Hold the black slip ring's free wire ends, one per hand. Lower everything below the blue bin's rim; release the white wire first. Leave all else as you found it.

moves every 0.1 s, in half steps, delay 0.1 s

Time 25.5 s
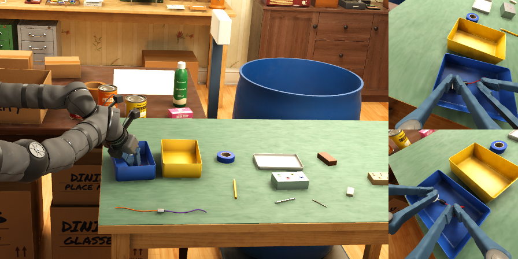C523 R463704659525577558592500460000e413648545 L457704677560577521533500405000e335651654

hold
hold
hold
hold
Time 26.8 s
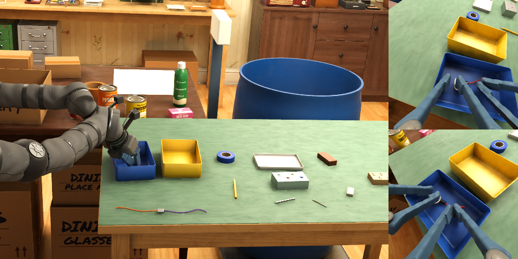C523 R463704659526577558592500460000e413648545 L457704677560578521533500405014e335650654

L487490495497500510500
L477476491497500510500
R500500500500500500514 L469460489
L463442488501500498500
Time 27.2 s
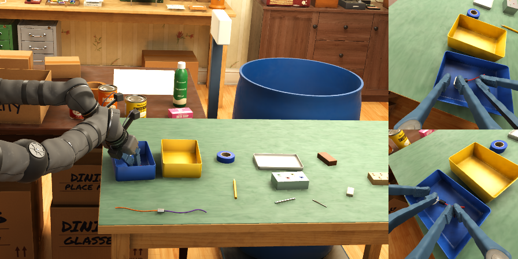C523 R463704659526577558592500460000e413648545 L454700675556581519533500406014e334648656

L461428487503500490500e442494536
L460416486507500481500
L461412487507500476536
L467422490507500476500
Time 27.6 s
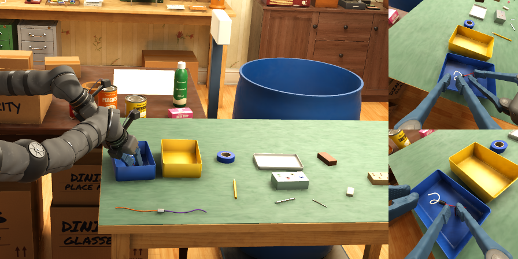C523 R463704659526577558592500460014e413648545 L447686673563574522533500406014e322647663

R499500497499500502500 L477442491506500482500
R497498494494500503500 L487468495
R495492488491500504500
R490476481491500504500
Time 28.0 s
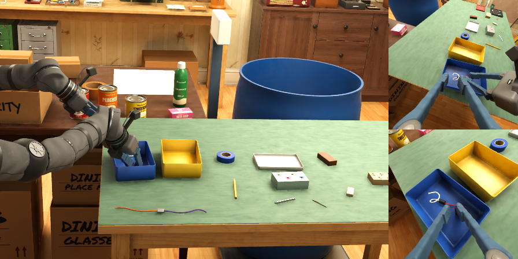C523 R463703658524579556592500460014e413647545 L443678672569568524533500406050e316646665

R488460470494500503500
R484442463500500500500
R483428462509500496500
R484416460518500492500
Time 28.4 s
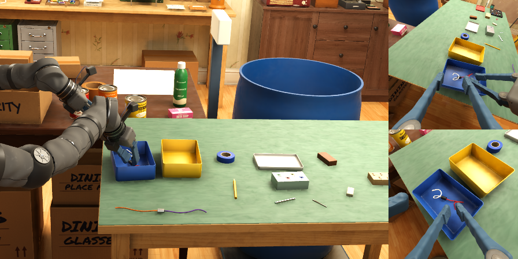C523 R460696653524580555591500460014e417648540 L443678672569568524533500406050e316646665

R484414460524500491536
R486424469524500491500
R488442477518500492500
R493466489
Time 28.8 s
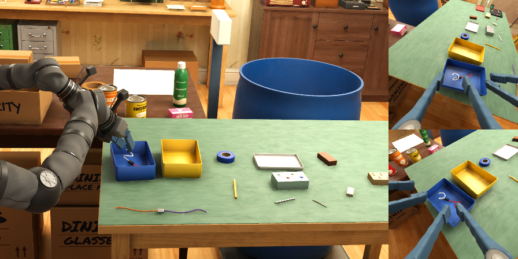C523 R458680646530569566591500459030e425655523 L443678672569568524533500406050e316646665

hold
hold
hold
hold
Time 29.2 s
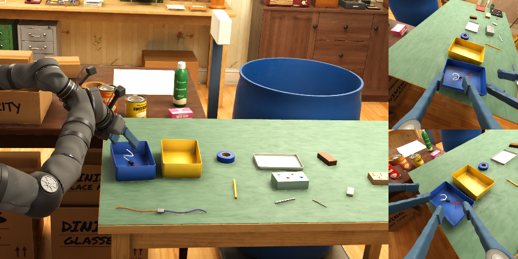C523 R457678646530568567591500459050e426656522 L443678672569568524533500406050e316646665

hold
hold
hold
hold
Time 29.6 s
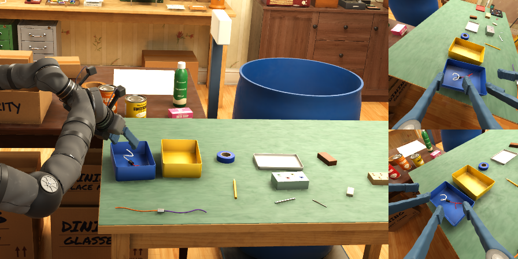C523 R457678646530568567591500459050e426656522 L443678672569568524533500406050e316646665

hold
hold
hold
hold
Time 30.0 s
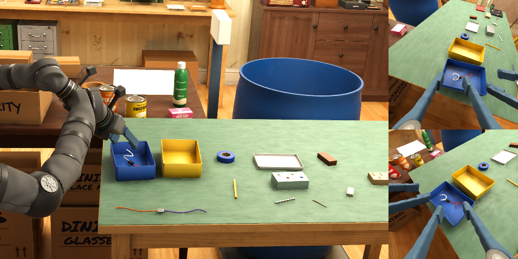C523 R457678646530568567591500459050e426656522 L443678672569568524533500406050e316646665

done
